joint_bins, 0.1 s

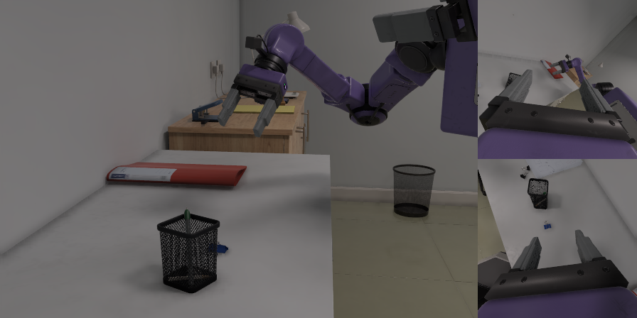R joints 143 134 55 137 48 91 -51, 407 -419 951, 66 17 -73, 46 -86 21, 68. L joints 134 42 40 96 56 -71 116, 514 53 1149, -8 -99 -7, -91 4 42, 94. Torso joints 690. Camera 1019 423 1119, -57 -79 -22, -81 59 0

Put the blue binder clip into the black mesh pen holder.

132 126 112 118 134 114 127 168 128 128 128 128 128 128 128 255 128
